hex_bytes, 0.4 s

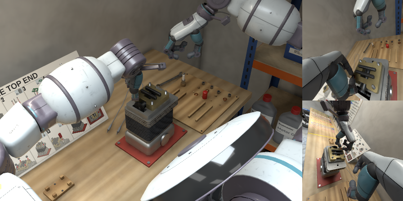R 104 687 1046, 0 100 1, -100 0 -7, 13, tips 24 34 133, 26 82 135, 9 54 92. L -67 742 915, 0 100 0, 12 0 -99, 2, tips 24 -40 134, 27 -71 136, 9 -55 85. Base. Camera 1786, -1 65 76, 100 1 0

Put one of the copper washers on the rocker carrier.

800800800800800800E2E800800800800800800800800800800800800800800800F807FF82E80E7F27CC812800800800800800800
